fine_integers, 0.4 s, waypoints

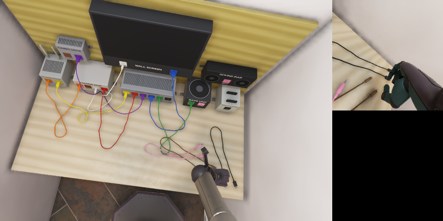R 390 -266 85, -2 -8 -100, 9 -99 7, 7, tips 18 32 107, 18 63 108, 6 43 74, -10 40 66, -22 39 59. Base. Camera 313 88 1158, 33 -7 -94, 11 -99 11
39024,-26582,8474,30636,1434,-388,656,1756,3155,10661,1771,6280,10801,631,4342,7419,-1004,3980,6635,-2160,3903,5930,0,0,0

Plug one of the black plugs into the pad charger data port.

34721,-34592,5461,30618,2676,-3994,960,1756,2955,10661,1771,6480,10801,625,4289,7428,-1010,3983,6651,-2105,3925,5904,1,69,0
